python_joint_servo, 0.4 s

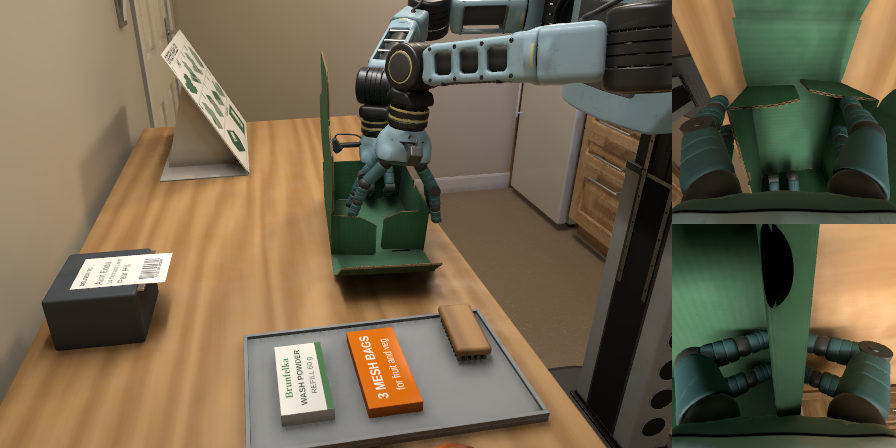R joints 92 21 -110 83 -85 71 -23, 503 -75 881, 0 0 -100, -11 -99 0, 12, tips 19 -15 107, 19 12 106, -19 13 106, -19 -15 107. L joints 98 34 -105 93 -90 76 53, 522 128 953, 12 0 -99, 99 -11 12, 112, tips 19 66 131, 19 -66 131, -19 -66 131, -19 66 131. Torso joints 710. Base. Camera 738 911 1322, -14 -89 -44, -99 16 -2
right.servo_j([1.613, 0.375, -1.927, 1.451, -1.488, 1.239, -0.408])
right.gripper.move(0.012)
right.move_thumb(0.019, -0.015, 0.107)
right.move_index(0.019, 0.012, 0.106)
right.move_middle(-0.019, 0.013, 0.106)
right.move_ring(-0.019, -0.015, 0.107)
left.servo_j([1.714, 0.594, -1.829, 1.631, -1.569, 1.322, 0.924])
left.gripper.move(0.112)
left.move_thumb(0.019, 0.066, 0.131)
left.move_index(0.019, -0.066, 0.131)
left.move_middle(-0.019, -0.066, 0.131)
left.move_ring(-0.019, 0.066, 0.131)
torso.move(0.710)
base.move(0.000, 0.000, 0.000)

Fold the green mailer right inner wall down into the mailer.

right.servo_j([1.582, 0.363, -1.934, 1.418, -1.498, 1.214, -0.426])
right.gripper.move(0.001)
right.move_thumb(0.019, -0.009, 0.102)
right.move_index(0.019, 0.004, 0.099)
right.move_middle(-0.019, 0.003, 0.099)
right.move_ring(-0.019, -0.003, 0.098)
left.servo_j([1.688, 0.573, -1.828, 1.571, -1.526, 1.337, 0.879])
left.gripper.move(0.101)
left.move_thumb(0.018, 0.050, 0.136)
left.move_middle(-0.019, -0.066, 0.132)
torso.move(0.709)
